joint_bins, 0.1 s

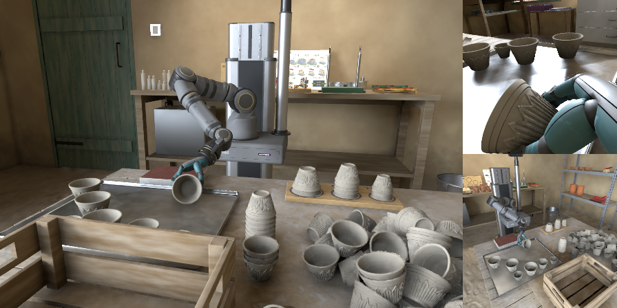R joints 63 68 58 129 25 -71 6, 523 -75 42, 73 19 -65, 26 -97 0, 62, tips 13 4 105, 17 81 107, 3 76 106. Torso joints 243. Base. Camera 1384 247 379, -95 -21 -25, -22 98 0

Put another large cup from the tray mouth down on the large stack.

127 113 139 131 154 139 104 148 128 128 128 128 128 128 128 128 128 128 128 128 128
